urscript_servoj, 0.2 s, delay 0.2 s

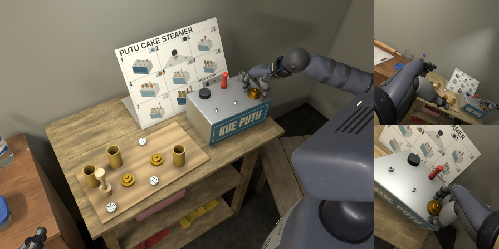R joints 124 107 -115 125 65 -72 36, 404 -476 136, -1 -1 -100, 97 -25 -1, 47, tips 14 16 125, 24 77 125, 7 78 126, -10 40 66, -21 39 59. L joints 28 42 49 133 100 -97 73, 349 292 401, 22 -92 -32, -97 -18 -16, 96, tips 15 12 123, 21 -106 124, 4 -106 125, -13 -107 122, -28 -104 102. Torso joints 623. Camera 133 315 859, 38 -54 -75, -80 -59 2
servoj([2.1610, 1.8702, -2.0116, 2.1832, 1.1347, -1.2484, 0.6215]) # right
rq_move(130) # right
set_thumb([0.014, 0.016, 0.125]) # right
set_index([0.024, 0.077, 0.125]) # right
set_middle([0.007, 0.078, 0.126]) # right
set_ring([-0.010, 0.040, 0.066]) # right
set_little([-0.021, 0.039, 0.059]) # right
servoj([0.4879, 0.7394, 0.8477, 2.3276, 1.7507, -1.6847, 1.2809]) # left
rq_move(0) # left
set_thumb([0.015, 0.012, 0.123]) # left
set_index([0.021, -0.106, 0.124]) # left
set_middle([0.004, -0.106, 0.125]) # left
set_ring([-0.013, -0.107, 0.122]) # left
set_little([-0.028, -0.104, 0.102]) # left
set_torso([0.623])

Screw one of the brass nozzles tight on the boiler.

servoj([2.1423, 1.8393, -1.9909, 1.9069, 1.7495, -1.1602, -0.4577]) # right
set_thumb([0.014, 0.015, 0.125]) # right
servoj([0.4861, 0.7373, 0.8478, 2.3280, 1.7489, -1.6849, 1.2791]) # left
